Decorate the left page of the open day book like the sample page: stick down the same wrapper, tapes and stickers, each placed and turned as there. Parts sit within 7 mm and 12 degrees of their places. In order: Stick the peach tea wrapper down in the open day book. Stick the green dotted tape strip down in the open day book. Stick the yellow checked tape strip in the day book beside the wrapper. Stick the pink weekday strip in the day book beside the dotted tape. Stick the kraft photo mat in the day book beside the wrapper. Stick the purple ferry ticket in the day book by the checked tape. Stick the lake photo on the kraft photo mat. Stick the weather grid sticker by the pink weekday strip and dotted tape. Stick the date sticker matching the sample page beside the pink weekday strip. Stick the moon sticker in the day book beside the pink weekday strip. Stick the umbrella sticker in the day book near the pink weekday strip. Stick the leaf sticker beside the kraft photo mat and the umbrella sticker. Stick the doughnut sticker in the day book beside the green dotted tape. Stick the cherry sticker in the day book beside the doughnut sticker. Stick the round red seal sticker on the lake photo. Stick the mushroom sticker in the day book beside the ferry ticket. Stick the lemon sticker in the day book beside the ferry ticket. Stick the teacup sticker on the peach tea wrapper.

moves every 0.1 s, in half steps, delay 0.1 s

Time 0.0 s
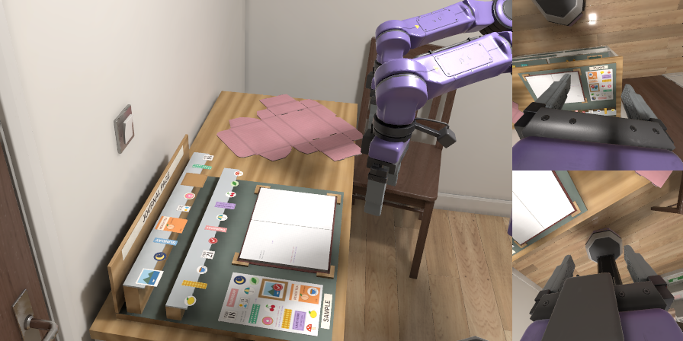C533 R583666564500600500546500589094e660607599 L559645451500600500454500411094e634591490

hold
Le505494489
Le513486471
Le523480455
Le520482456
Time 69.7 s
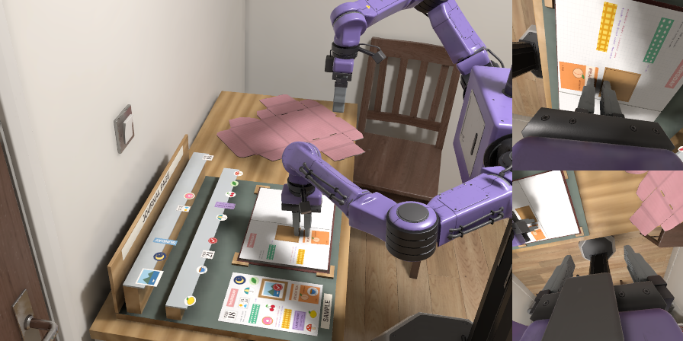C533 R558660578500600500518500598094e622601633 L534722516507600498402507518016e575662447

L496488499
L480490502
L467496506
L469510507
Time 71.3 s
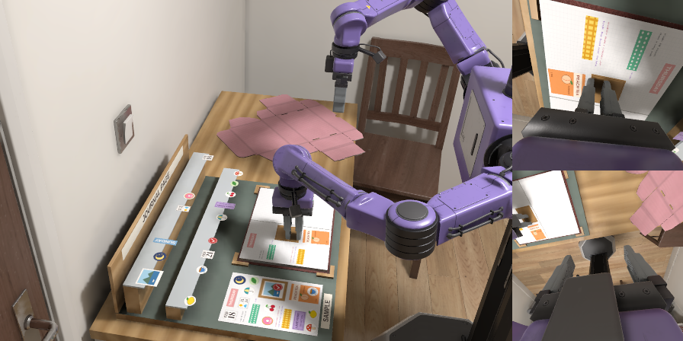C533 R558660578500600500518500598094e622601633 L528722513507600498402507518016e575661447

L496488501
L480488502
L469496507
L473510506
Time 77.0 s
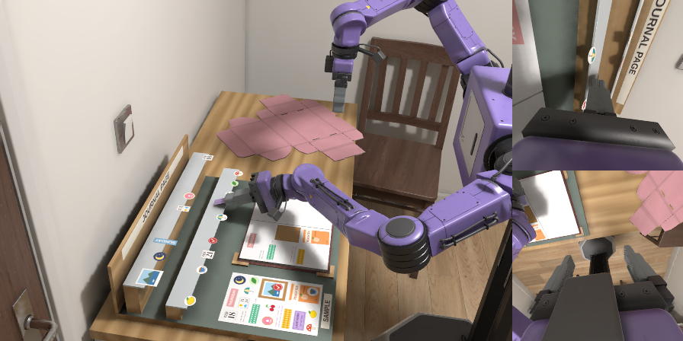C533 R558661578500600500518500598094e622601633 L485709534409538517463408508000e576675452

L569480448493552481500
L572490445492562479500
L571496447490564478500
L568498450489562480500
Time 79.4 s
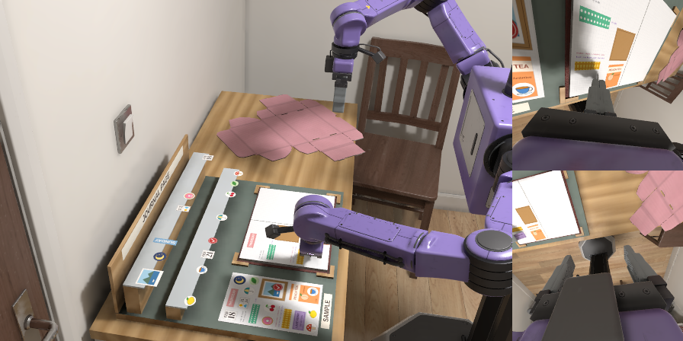C533 R558660578500600500518500598094e622601633 L538714494511583555514444581000e601654418

L497524484456500507500e477496512
L499522489440500511500e464492522
L499518496433500513500
L499514497433500513500
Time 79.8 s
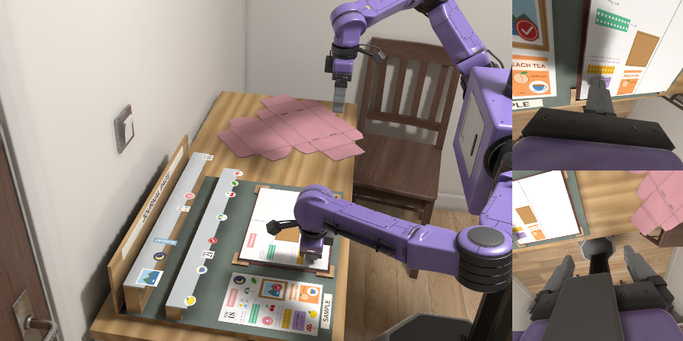C533 R558660578500600500518500598094e622601633 L537719491507595531517468593000e598654420

L498512499440500513500
L500508500449502509500
L500508500460500508500
L502506501471500506500
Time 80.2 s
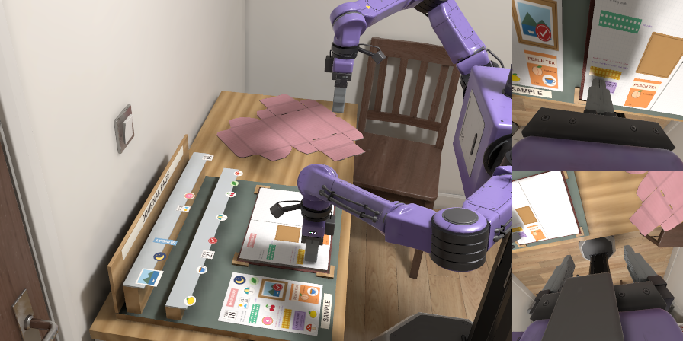C533 R558660578500600500518500598094e622601633 L537721491500600496518504598000e589650428

L500506500
L500508500494500500500
hold
L500508500500500500510
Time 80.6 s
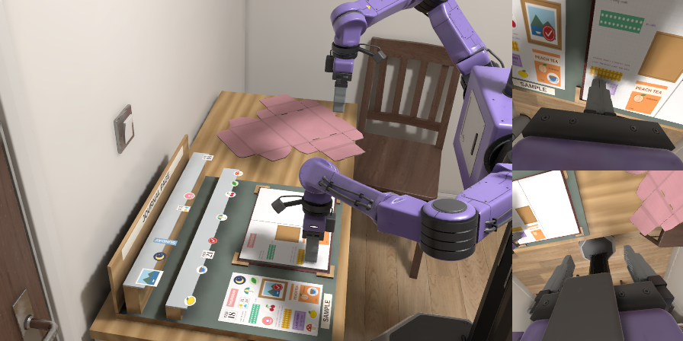C533 R559660578500600500518500598094e622601633 L537721491498599485518515597000e585648432

L500506500500500500508
hold
hold
hold
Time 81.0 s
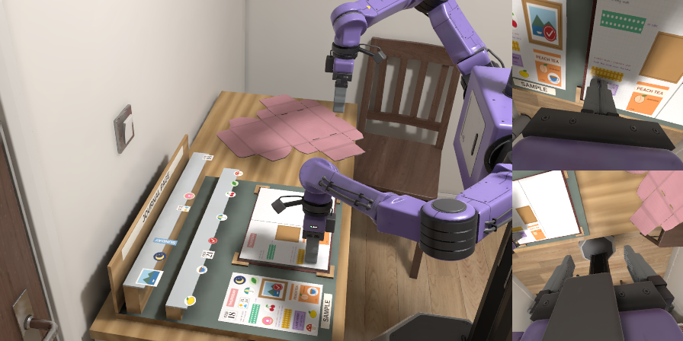C533 R558660578500600500518500598094e622601633 L537721491497599485517516597005e585648432

L501498503
L501490503503500499500
L500484500507500498500
L499480496509500499510
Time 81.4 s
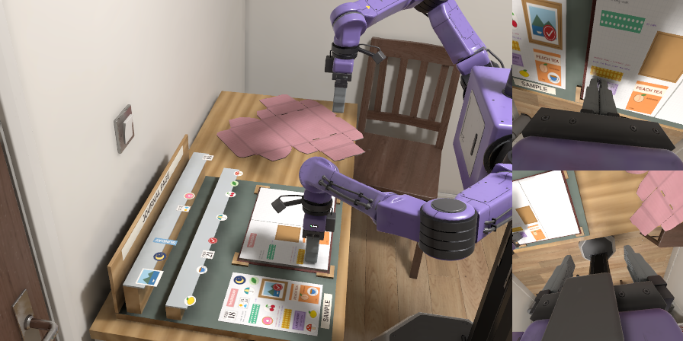C533 R558660578500600500518500598094e622601633 L537721491498599485518515597006e585648432

L498488487511500499500
L497496476511500497500
L495508469
L495514469
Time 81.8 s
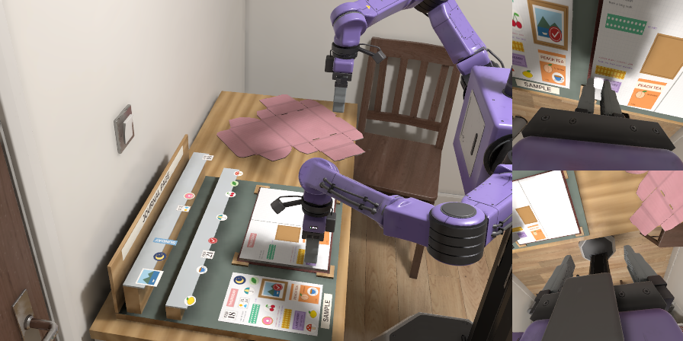C533 R558660578500600500518500598094e622601633 L536719488499600491518509598016e588648429

L498514480
L499510491
L501510498
L500510500
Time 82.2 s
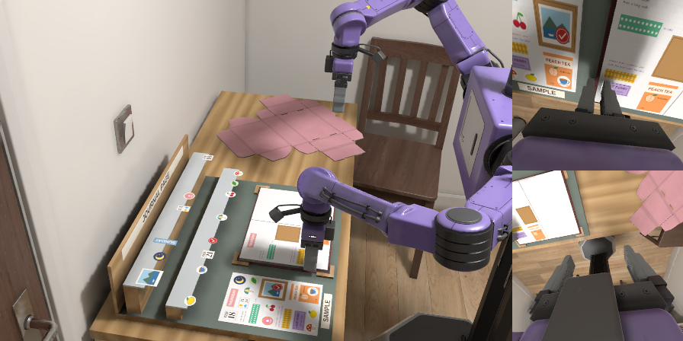C533 R558660578500600500518500598094e622601633 L536721485499600492518508598016e590649427

L500508500
L500504500
L500496500
L501488503
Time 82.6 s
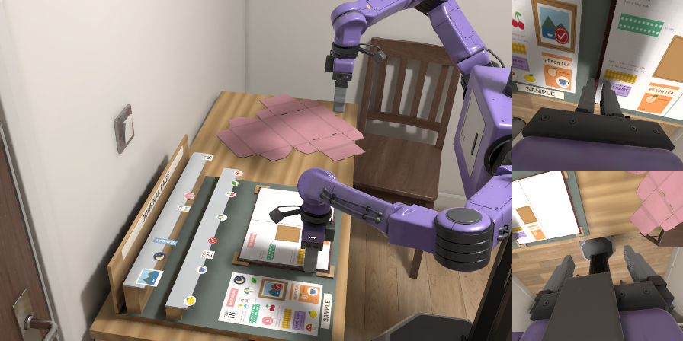C533 R559660578500600500518500598094e622601633 L536722485499600492518508598016e590649427

L503488516
L505494531
L506504529
L503508516
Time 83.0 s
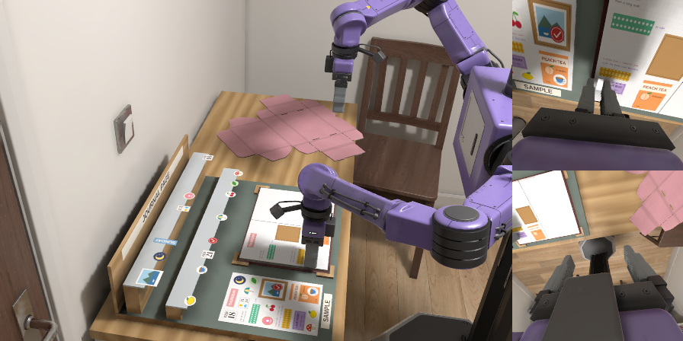C533 R558660578500600500518500598094e622601633 L537720488499600492518508598016e589649428

L501510504
L500510500
L501508498
L501504498
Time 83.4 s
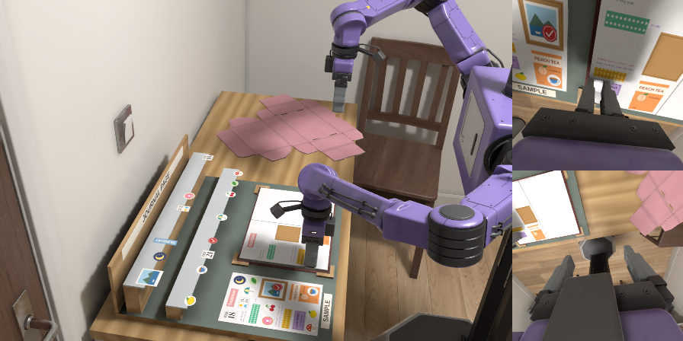C533 R558660578500600500518500598094e622601633 L537722490499600492518508598016e588649429

L501496498
L502488501
L504490514
L506496529
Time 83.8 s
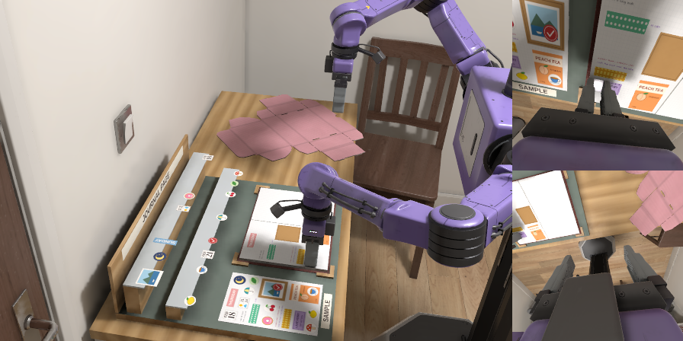C533 R558661578500600500518500598094e622601633 L537721490499600492518508598016e588649429

L504504526
L502506515
L499508504
L500510500
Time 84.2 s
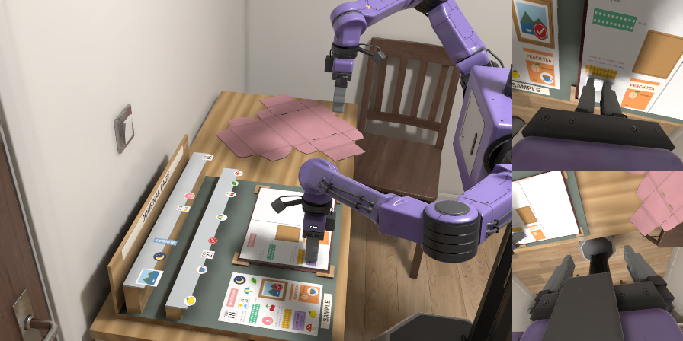C533 R558660578500600500518500598094e622601633 L537721494499600492518508598016e586649431

hold
hold
L503494499
L503486499
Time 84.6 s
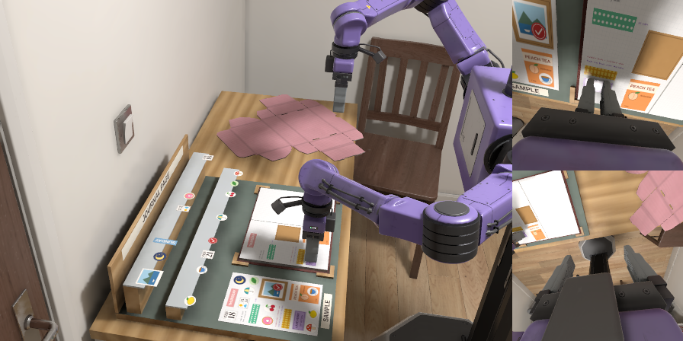C533 R558660578500600500518500598094e622601633 L537722494499600492518508598016e586649431

L503484499
hold
hold
hold
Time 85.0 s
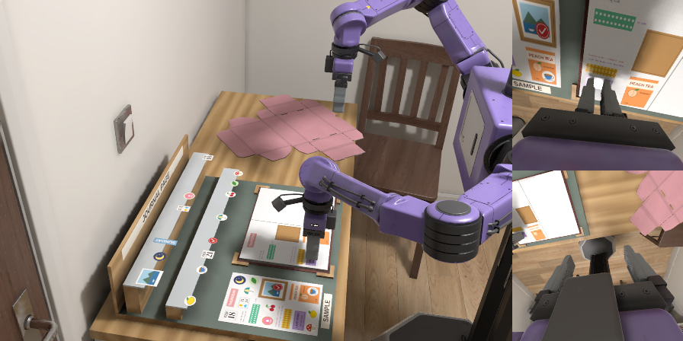C533 R558660578500600500518500598094e622601633 L538719493499600492518508598016e586648431

hold
L487476494506492500510
L475452486515482498500
L454436473528466498500
L440442463536456499500
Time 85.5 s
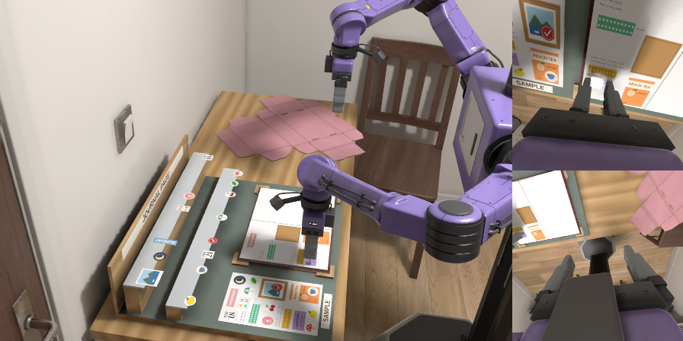C533 R558660578500600500518500598094e622601633 L536716493500600496513504599026e588647430

L426452456541450502500
L419460452541448504500
L414468452541448509500
L412472452540448513500
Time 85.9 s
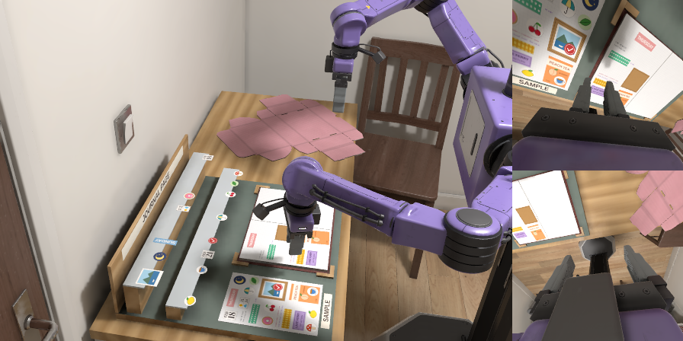C533 R558660578500600500518500598094e622601633 L524707485497598519485481597026e593649425

L412478452539448516500
L413480450538448518500
L410484451537448522500
L410486451534446525500
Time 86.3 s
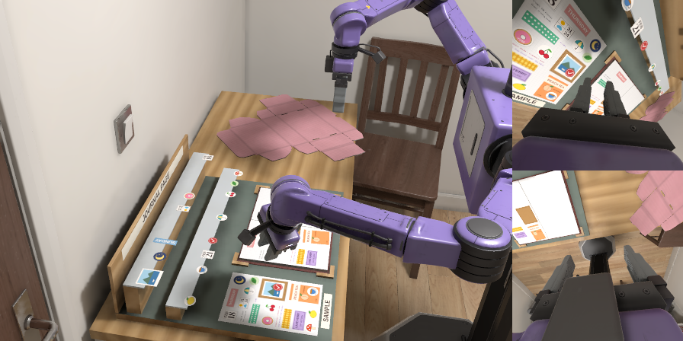C533 R558660578500600500518500598094e622601633 L508702477480590539459456580026e596651422

L409490455533446529500
Re502500501 L409490455530446530500e511524493
L409494455527448534500
L407496456525448535500
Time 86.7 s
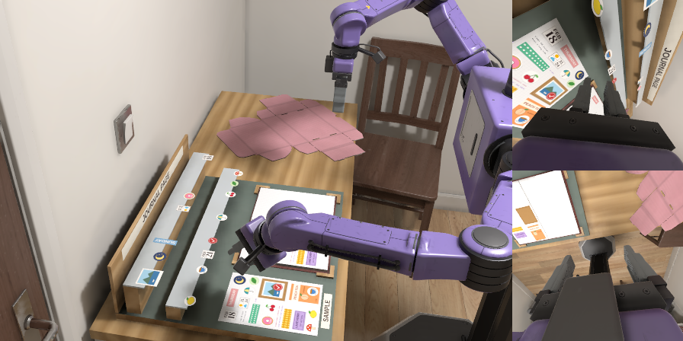C533 R558660578500600500518500598094e622601633 L492700468453576545445435552026e599654420

L406500460522448538500
L407504463519448539500
L415506469514452536500
L425506479511460533500e469530526
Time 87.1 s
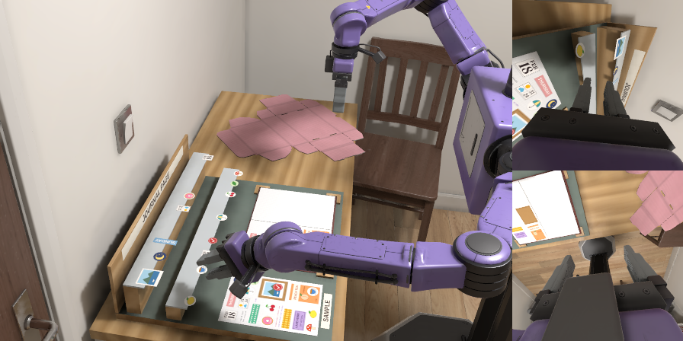C533 R558660578500600500518500598094e622601633 L475700460425557534449418524026e597658421

L433508485508466530500
L433514492505476523500
L432518496
L438518504
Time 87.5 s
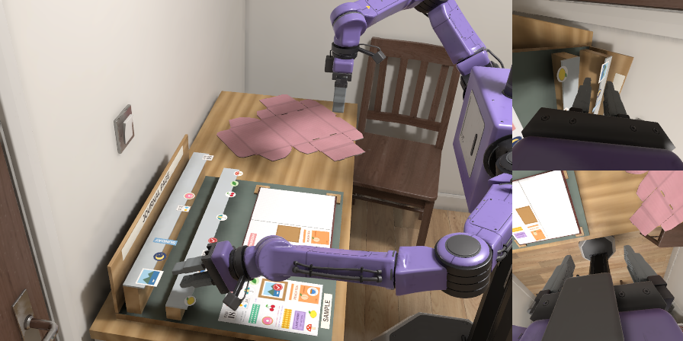C533 R558660578500600500518500598094e622601633 L462701456410540518461408509026e592663426

L450514507499498502500
L461504511
L472498508
L482494505
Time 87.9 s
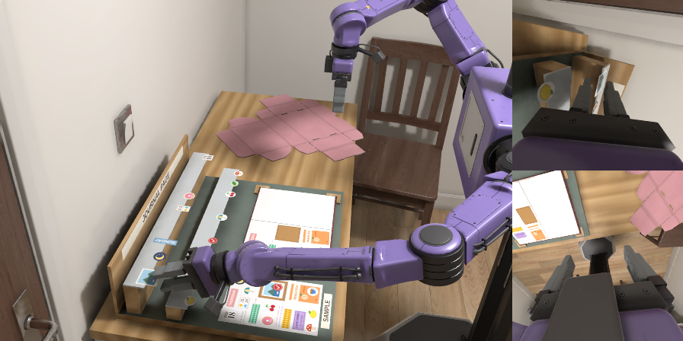C533 R558660578500600500518500598094e622601633 L452704456409538516462408507026e584664435

hold
hold
hold
L500500500500500500474
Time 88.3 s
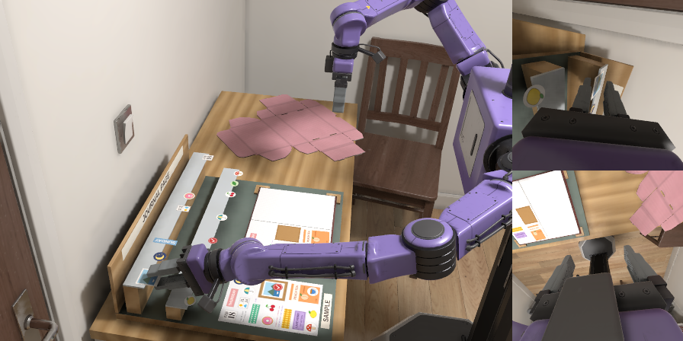C533 R558660578500600500518500598094e622601633 L450703457409538516463408507026e582664437

hold
hold
hold
hold
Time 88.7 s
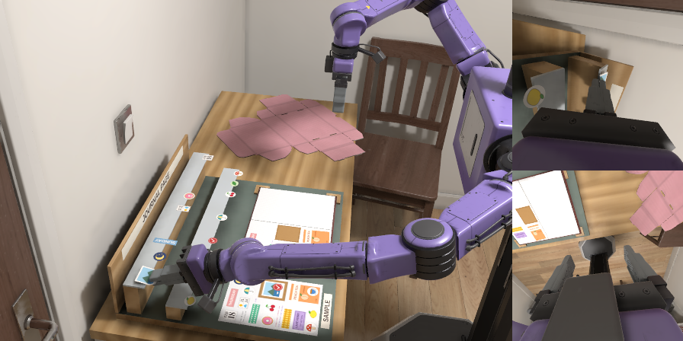C533 R558660578500600500518500598094e622601633 L450703457409538516463408507000e582664437

L499494502
L497486501
L492476504
L489468503
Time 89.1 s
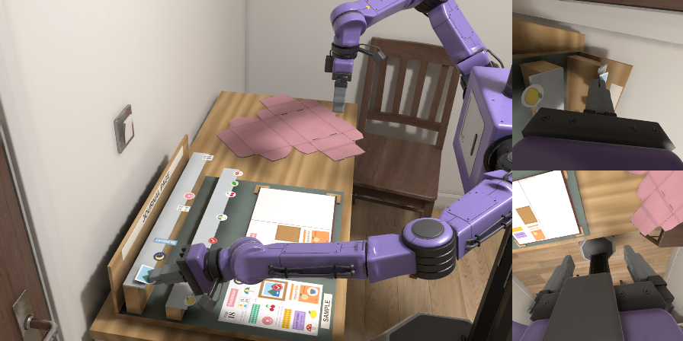C533 R558660578500600500518500598094e622601633 L450703457409538516463408507000e581664437

L502466513
L527468527
L558474549499502496500
L586484567498500487500
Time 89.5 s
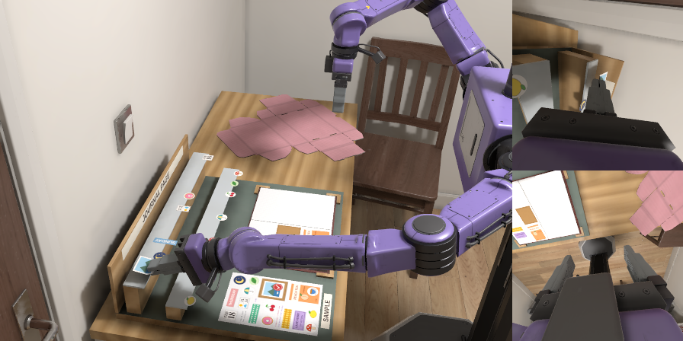C533 R558661578500600500518500598094e622601633 L450697459409538516463408507000e582661436

L601492578496500480500
L608500584495500475500
L609508586496500474500
L609514586496500474500
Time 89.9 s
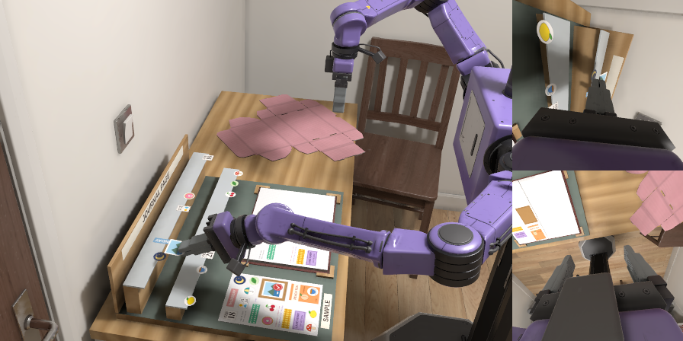C533 R558660578500600500518500598094e622601633 L466695471413547515454412509000e590658427

L609518586496500474500
L609522586496502474500
L609522586494502473500
L609526586494502471500
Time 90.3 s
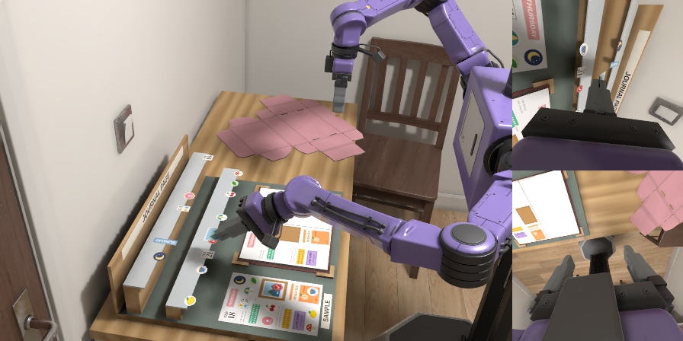C533 R558660578500600500518500598094e622601633 L486697487421560514441420511000e593656425

L609528586494500471500
L609534586496500472500
L607540586496500474500
L606548583496500474500
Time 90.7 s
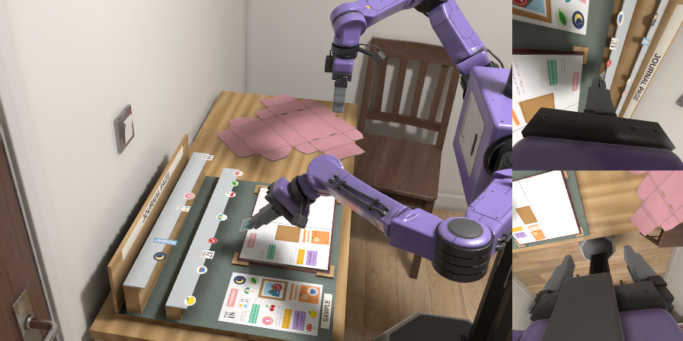C533 R558660578500600500518500598094e622601633 L505702502432572512429431513000e590654427

L591550570495502475500
L564548549497502482500
L536536526
L515522511499500496500
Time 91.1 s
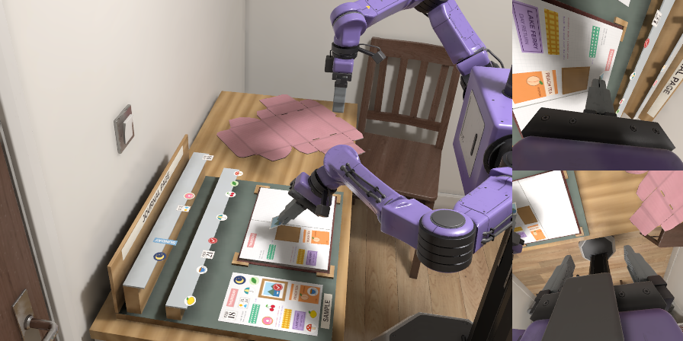C533 R558660578500600500518500598094e622601633 L521710514443581510420442515000e585654432

hold
hold
hold
L502508501
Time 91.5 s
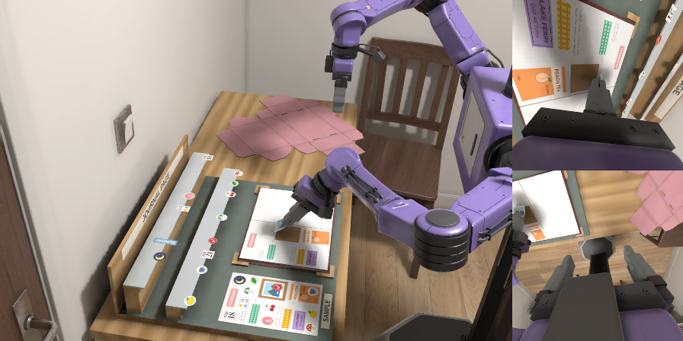C533 R558660578500600500518500598094e622601633 L523713516444582510419443515000e584655433

L506518500
L513526498497500489500
L516526497495500475500
L514524496491500455500
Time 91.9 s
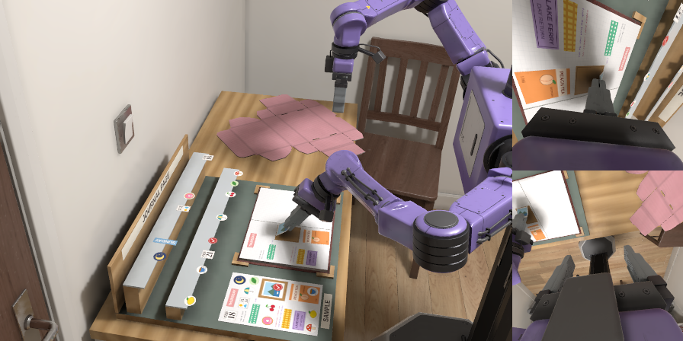C533 R558660578500600500518500598094e622601633 L524716515447584509417446515000e584656433

L509520497489500442500
L504516499487500433500
L504512501489500434500
L502510501489500440500
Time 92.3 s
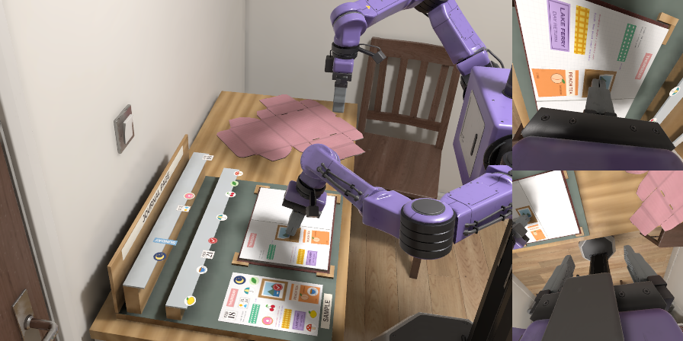C533 R558660578500600500518500598094e622601633 L526720515479598503404479518000e579654440

L502506501491498449500
L502506501493500462500
L502506501496500474500
L500508500498500487500
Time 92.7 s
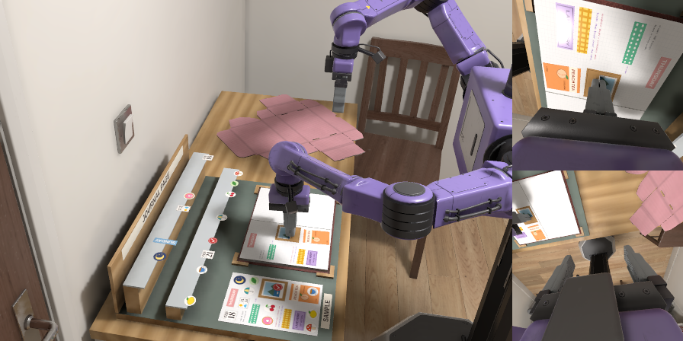C533 R558660578500600500518500598094e622601633 L526721515510599498402510518000e573652451

L500510500
hold
L500510500500500500510
L500510500500500500508
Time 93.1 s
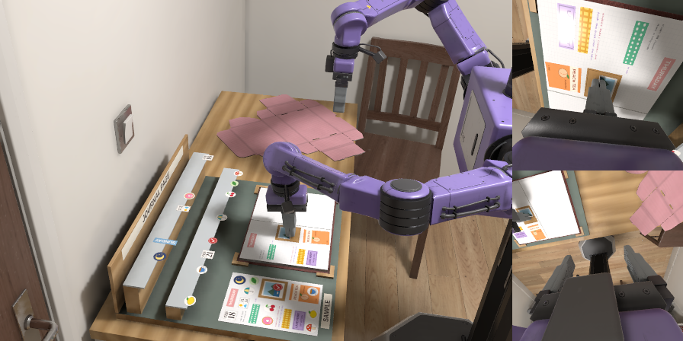C533 R559660578500600500518500598094e622601633 L526721515514599497403514518000e572653453

hold
hold
hold
L501500498
